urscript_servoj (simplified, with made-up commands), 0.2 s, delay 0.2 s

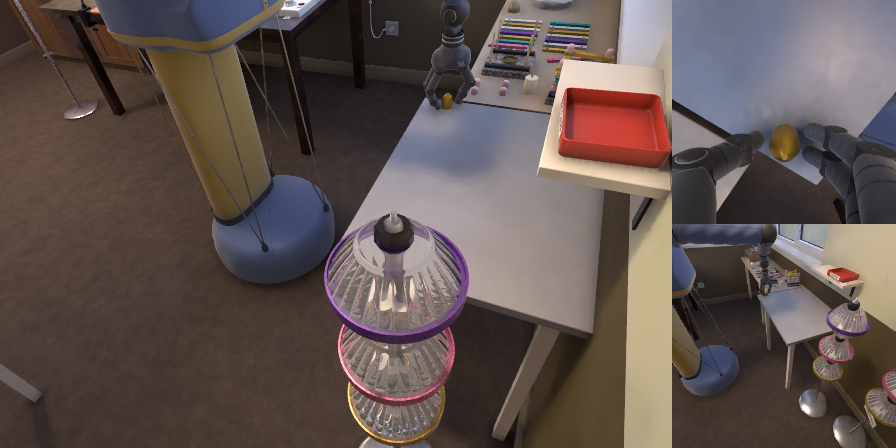R joints 88 -3 -114 84 -66 0 -38, 694 218 767, 1 0 -100, -81 -58 -1, 46, tips 0 -35 177, 15 33 178, -15 33 178. Torso joints 726. Base. Camera 1082 -972 1500, -42 56 -71, 85 51 -10
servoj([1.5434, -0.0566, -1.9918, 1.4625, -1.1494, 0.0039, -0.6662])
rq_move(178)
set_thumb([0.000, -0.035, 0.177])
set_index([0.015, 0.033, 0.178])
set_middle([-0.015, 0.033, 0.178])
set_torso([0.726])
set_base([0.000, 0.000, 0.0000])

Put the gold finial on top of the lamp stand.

rq_move(208)
set_thumb([0.000, -0.025, 0.177])
set_index([0.015, 0.024, 0.178])
set_middle([-0.015, 0.024, 0.179])
